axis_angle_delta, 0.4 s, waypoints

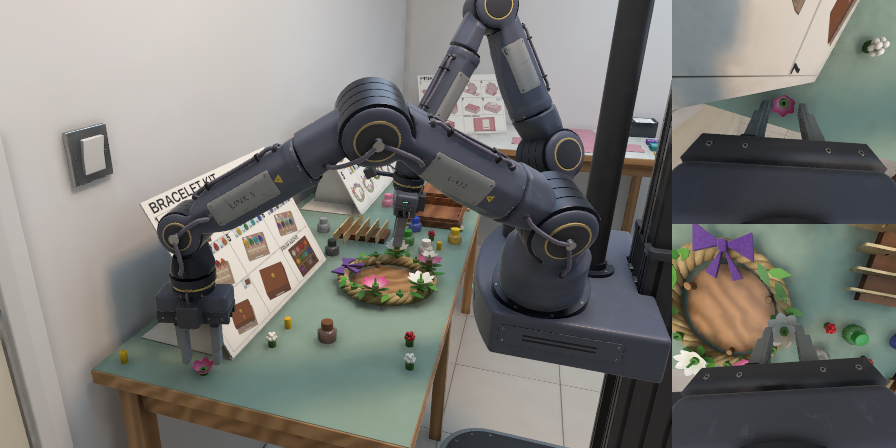R 365 -69 70, 13 3 -99, 26 -97 0, 30. L 565 430 35, 0 0 -100, -96 -28 0, 39. Base. Camera 111 1046 549, 32 -88 -36, -94 -34 -1

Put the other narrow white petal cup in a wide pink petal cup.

right position: 0.0 0.0 0.0; gripper: 2.8
left position: 0.0 0.1 -1.2; rotation: -0.01 -0.92 0.39 0.2
base: 0.0 0.0 0.0
